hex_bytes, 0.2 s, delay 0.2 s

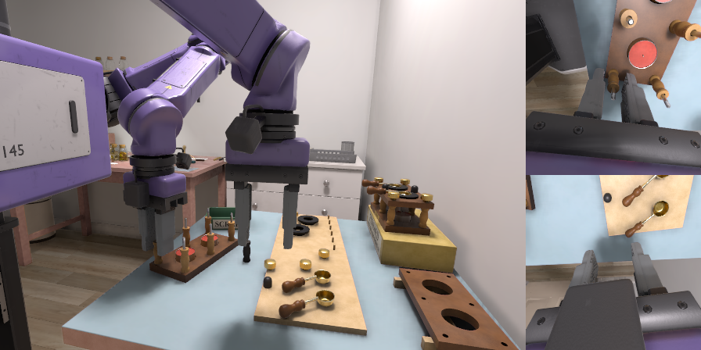R 7 147 343, 0 100 0, 100 0 -9, 45. L -174 216 455, 0 100 0, 89 0 -46, 25. Base. Camera 263, 0 20 98, 100 -2 0

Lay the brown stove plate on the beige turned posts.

8008008008008008008478037FE64A800800800BBE800800800
